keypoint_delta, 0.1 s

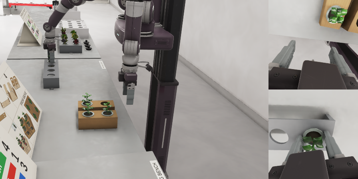R -514 626 1869, 1 100 0, -45 0 89, 53. L 9 535 1158, 0 100 1, -19 -1 98, 87. Base. Camera 704, 3 39 92, 100 -7 0

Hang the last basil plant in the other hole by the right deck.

R500485499498500505502500497 L500500500500500500500500500 B500500500
